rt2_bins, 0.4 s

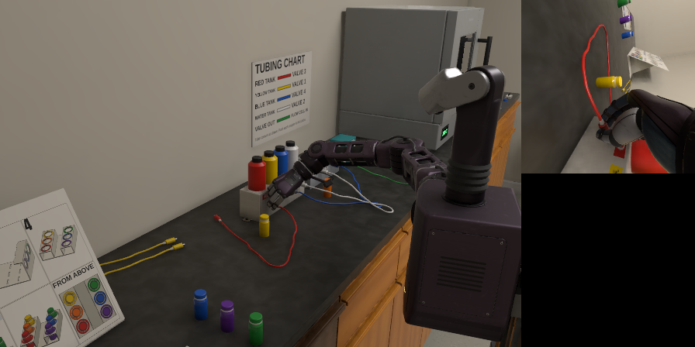R 518 -476 52, 58 -16 -80, 26 97 0, 11, tips 13 27 105, 20 50 105, 6 51 106, -8 34 55, -18 33 51. Base. Camera 129 819 653, 30 -89 -35, -95 -32 1

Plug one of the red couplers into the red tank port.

0 128 128 128 128 128 128 255 130 140 124 128 126 126 127 122 126 128 128 127 129 128 126 128 128 128
